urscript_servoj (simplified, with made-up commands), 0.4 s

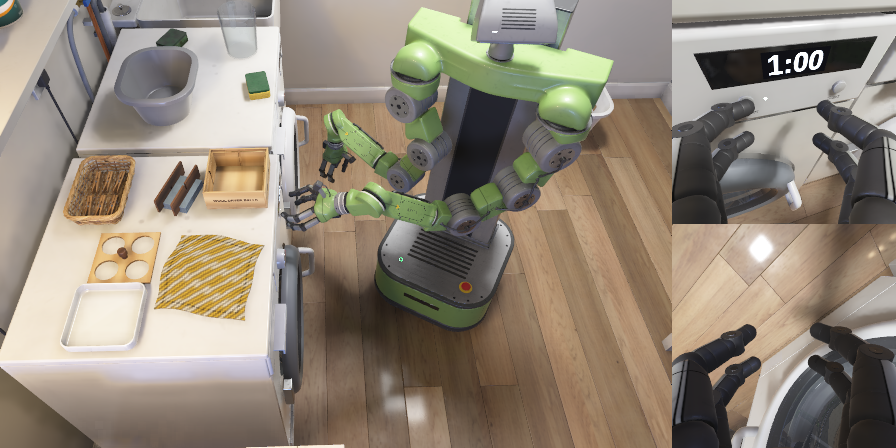R joints 104 -31 42 92 136 126 41, 9 -481 421, 0 -3 -100, 99 -17 0, 50, tips 18 -33 146, 18 33 147, -18 33 147, -18 -33 146. L joints -47 18 35 72 50 -78 86, 458 -376 749, 22 -88 -42, -97 -24 0, 58, tips 19 39 147, 18 -36 145, -18 -39 146, -18 39 146. Torso joints 355. Base. Camera 1237 178 1914, -54 -29 -79, -47 88 0
right: servoj([1.8190, -0.5470, 0.7328, 1.6110, 2.3666, 2.2034, 0.7164])
right: rq_move(153)
right: set_thumb([0.018, -0.033, 0.146])
right: set_index([0.018, 0.033, 0.147])
right: set_middle([-0.018, 0.033, 0.147])
right: set_ring([-0.018, -0.033, 0.146])
left: servoj([-0.8281, 0.3115, 0.6133, 1.2574, 0.8797, -1.3533, 1.5076])
left: rq_move(137)
left: set_thumb([0.019, 0.039, 0.147])
left: set_index([0.018, -0.036, 0.145])
left: set_middle([-0.018, -0.039, 0.146])
left: set_ring([-0.018, 0.039, 0.146])
set_torso([0.355])
set_base([0.000, 0.000, 0.0000])

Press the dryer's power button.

right: servoj([1.8196, -0.5677, 0.7704, 1.5923, 2.3691, 2.1999, 0.7180])
right: set_thumb([0.018, -0.034, 0.146])
right: set_ring([-0.018, -0.034, 0.147])
left: servoj([-0.8660, 0.2361, 0.6254, 1.3827, 0.8652, -1.4093, 1.5757])
left: rq_move(122)
left: set_index([0.018, -0.042, 0.147])
set_torso([0.353])
set_base([0.000, 0.000, -0.0012])
